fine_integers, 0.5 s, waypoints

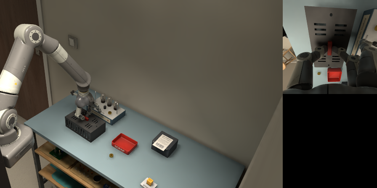R 537 -140 107, 3 -1 -100, 97 -26 3, 9, tips 0 -18 176, 30 99 175, 0 15 178, -30 99 175. Base. Camera -629 -861 1272, 77 25 -58, 37 -93 9
53739,-14018,10670,24683,18990,266,947,0,-1794,17553,3034,9903,17511,0,1483,17760,-3034,9897,17517,0,0,0

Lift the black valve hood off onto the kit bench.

53732,-14015,10634,24693,18999,244,4837,0,-3816,17565,3034,11495,16559,0,3634,17765,-3034,11890,16265,3,-1,-1
